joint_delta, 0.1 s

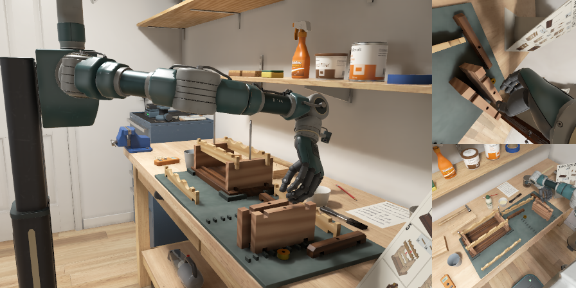R joints 83 55 -93 59 68 -107 73, 501 -485 150, -56 22 -80, 7 -95 -31, 28, tips 15 25 124, 21 68 125, 4 68 125, -12 69 121, -28 71 109. Torso joints 806. Base. Camera -15 -1171 448, 41 89 -21, 91 -42 1

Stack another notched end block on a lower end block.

R493495499490499504496501t500500500m500500500l500500500 B500500500
